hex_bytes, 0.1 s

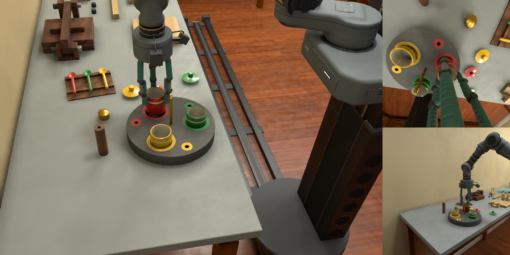R -80 673 855, 0 100 1, -95 0 33, 54. Base. Camera 1647, 2 68 73, 100 -3 0

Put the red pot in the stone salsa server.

806809817800800800A63800800800
